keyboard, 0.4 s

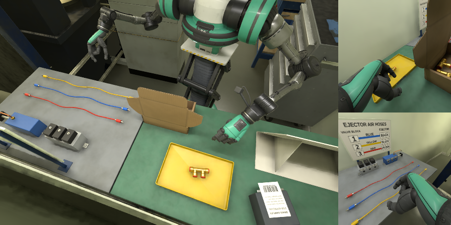R -383 585 733, 16 82 -55, -96 0 -28, 25, tips 15 19 125, 15 74 126, 6 43 74, -10 41 66, -21 39 59. L 182 668 318, -39 92 9, 64 20 74, 19, tips 15 -23 125, 15 -70 126, 7 -44 74, -10 -40 66, -22 -39 60. Base. Camera 783, -3 84 55, 100 3 0

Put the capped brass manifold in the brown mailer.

R> x1 L> a25 f7 s63 i7 q14 j1
